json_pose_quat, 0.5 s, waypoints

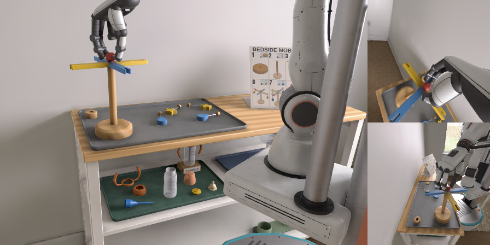R 609 267 276, -1 -1 -100, 98 18 -1, 36, tips 21 37 177, 34 95 178, 8 95 177, -14 57 94, -30 55 84. Camera -208 819 431, 62 -69 -36, -73 -68 4
{"arm": {"position": [0.609, 0.267, 0.276], "rotation": [0.000, -0.639, -0.769, 0.006], "gripper": 0.036, "thumb": [0.021, 0.037, 0.177], "index": [0.034, 0.095, 0.178], "middle": [0.008, 0.095, 0.177], "ring": [-0.014, 0.057, 0.094], "little": [-0.030, 0.055, 0.084]}}

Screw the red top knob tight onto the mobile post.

{"arm": {"position": [0.610, 0.265, 0.278], "rotation": [0.001, -0.385, -0.923, -0.001], "thumb": [0.022, 0.038, 0.177], "middle": [0.008, 0.095, 0.178]}}
